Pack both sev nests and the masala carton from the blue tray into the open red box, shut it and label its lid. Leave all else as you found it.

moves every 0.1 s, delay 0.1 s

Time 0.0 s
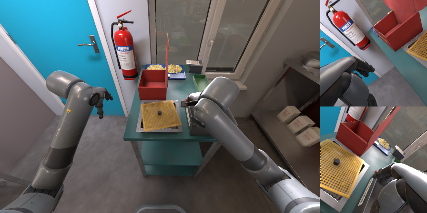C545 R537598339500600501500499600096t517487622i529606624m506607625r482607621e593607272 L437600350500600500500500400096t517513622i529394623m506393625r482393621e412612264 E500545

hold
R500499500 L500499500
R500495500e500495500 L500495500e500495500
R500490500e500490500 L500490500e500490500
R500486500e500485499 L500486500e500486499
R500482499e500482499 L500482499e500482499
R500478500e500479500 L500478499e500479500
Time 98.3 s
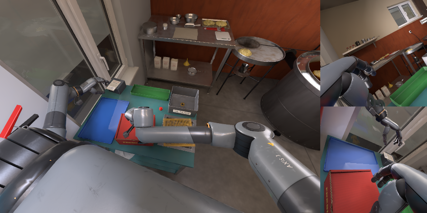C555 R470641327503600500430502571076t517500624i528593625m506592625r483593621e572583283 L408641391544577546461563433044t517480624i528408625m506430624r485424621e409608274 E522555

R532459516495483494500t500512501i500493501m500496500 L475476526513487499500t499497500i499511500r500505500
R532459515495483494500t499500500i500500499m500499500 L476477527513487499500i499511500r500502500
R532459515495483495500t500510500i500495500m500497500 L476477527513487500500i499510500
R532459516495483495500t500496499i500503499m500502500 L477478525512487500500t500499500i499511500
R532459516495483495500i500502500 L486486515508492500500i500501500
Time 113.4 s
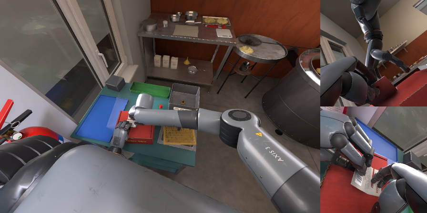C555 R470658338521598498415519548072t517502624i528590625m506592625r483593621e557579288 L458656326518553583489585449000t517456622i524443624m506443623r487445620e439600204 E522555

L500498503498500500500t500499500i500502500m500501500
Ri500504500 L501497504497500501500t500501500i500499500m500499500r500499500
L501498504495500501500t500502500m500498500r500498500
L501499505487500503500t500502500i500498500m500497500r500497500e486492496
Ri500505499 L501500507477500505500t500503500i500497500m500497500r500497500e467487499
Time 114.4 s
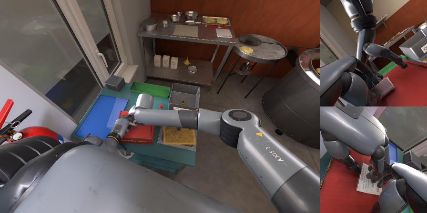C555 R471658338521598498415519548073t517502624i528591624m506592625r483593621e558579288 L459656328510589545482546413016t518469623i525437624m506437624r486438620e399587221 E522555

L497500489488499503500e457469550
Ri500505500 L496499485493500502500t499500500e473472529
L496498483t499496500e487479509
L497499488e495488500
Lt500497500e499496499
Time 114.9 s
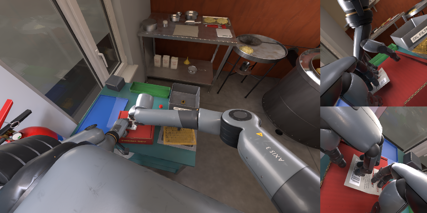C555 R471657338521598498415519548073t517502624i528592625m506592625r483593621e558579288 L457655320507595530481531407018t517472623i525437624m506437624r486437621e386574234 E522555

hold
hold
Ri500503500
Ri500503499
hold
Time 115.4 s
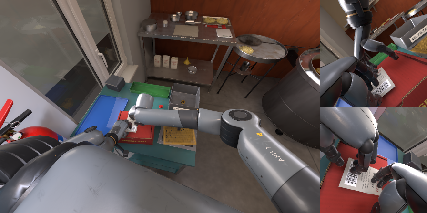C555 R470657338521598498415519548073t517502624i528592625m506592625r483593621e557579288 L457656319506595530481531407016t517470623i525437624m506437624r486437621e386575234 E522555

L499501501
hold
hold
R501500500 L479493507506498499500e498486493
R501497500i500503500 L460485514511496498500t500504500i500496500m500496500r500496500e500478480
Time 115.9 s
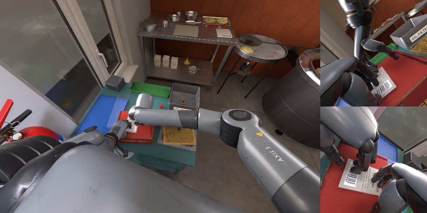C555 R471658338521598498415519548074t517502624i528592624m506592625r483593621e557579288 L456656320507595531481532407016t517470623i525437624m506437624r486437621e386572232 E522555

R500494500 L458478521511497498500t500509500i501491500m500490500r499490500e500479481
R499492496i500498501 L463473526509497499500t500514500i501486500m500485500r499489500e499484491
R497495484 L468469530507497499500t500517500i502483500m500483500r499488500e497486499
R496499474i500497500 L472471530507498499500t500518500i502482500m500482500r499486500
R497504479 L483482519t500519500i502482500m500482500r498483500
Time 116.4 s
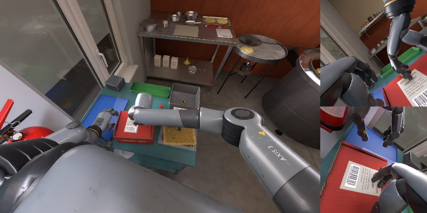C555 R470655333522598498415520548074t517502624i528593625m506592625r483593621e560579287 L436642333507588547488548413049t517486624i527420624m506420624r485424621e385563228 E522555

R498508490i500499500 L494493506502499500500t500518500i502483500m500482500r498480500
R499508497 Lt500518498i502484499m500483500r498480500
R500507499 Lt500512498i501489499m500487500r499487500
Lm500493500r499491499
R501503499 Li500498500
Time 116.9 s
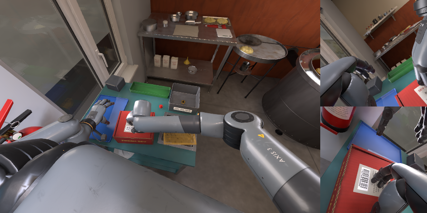C555 R469658329522598498415520548073t517502624i528591625m506592625r483593621e560581287 L433639337507586550489550414096t516511622i529395624m506394625r482396622e385562228 E522555

R501497499i500501500
R500492497
R497492486
R495497475e504500500
R496503479
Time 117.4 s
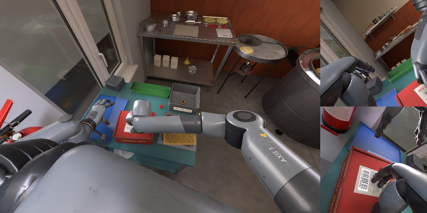C555 R468655324522598497415520548073t517502624i528592625m506592625r483593621e562580286 L433639337507586550489550414096t516513622i529395624m506393625r482393621e385562228 E522555

R499507491
R500509498
R500508500
hold
R501502499
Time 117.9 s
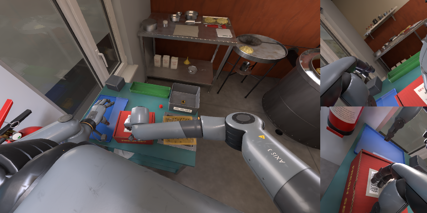C555 R467658321521598498415520548073t517502624i528591625m506592625r483593621e562582286 L433639337507586550489550414096t516513622i529395624m506393625r482393621e385562228 E522555

R501497499
R501489499t500497500i500504500m500503500r500502500
R508473500t500491500i501509500m500509500r499508500
R519461500t500487499i501510500m500514500r499512500
R531463499t500489498i501507499m500512500r499508500
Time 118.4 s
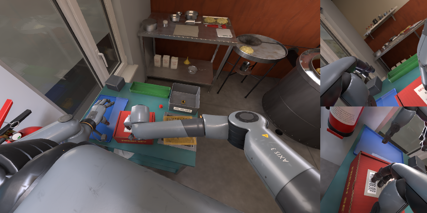C555 R470650320522598498415520548086t517496624i528599625m506597625r483598621e568577287 L433639337507586550489550414096t516513622i529395624m506393625r482393621e385562228 E522555

R540469499i501505498r499507500
R544473500i500504499e542480494
R545474500e541477492
R544475500
R541477500
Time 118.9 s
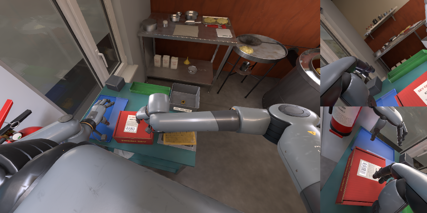C555 R491634320522598498415520548096t517487622i529607623m506607625r482607621e590567283 L433639337507586550489550414096t516513622i529395624m506393625r482393621e385562228 E522555

R526485500
R510494499
R501499500
hold
hold
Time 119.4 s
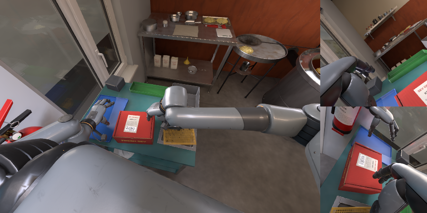C555 R501629320522598498415520548096t517487622i529606623m506607625r482607621e595564281 L433639337507586550489550414096t516513622i529395624m506393625r482393621e385562228 E522555

hold
L502500499
hold
hold
hold
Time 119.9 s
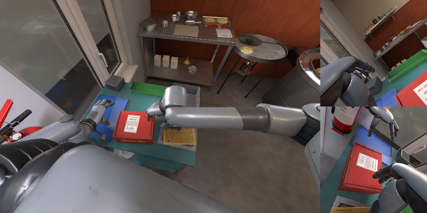C555 R501629320522597498415520548096t517487622i529606623m506607625r482607621e595564281 L433639337507586550489550414096t516513622i529395624m506393625r482393621e384563228 E522555

hold
hold
hold
hold
hold
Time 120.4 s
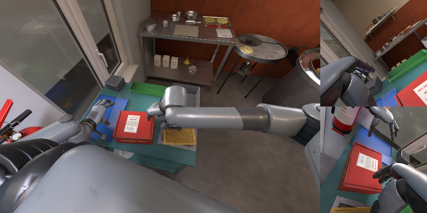C555 R501629320522597498415520548096t517487622i529606623m506607625r482607621e595564281 L433639337507586550489550414096t516513622i529395624m506393625r482393621e385563228 E522555

hold
hold
hold
hold
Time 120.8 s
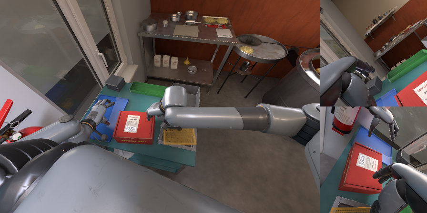C555 R501629320522597498415520548096t517487622i529606623m506607625r482607621e596564281 L433639337507586550489550414096t516513622i529395624m506393625r482393621e385563228 E522555

hold
hold
hold
hold
hold
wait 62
done
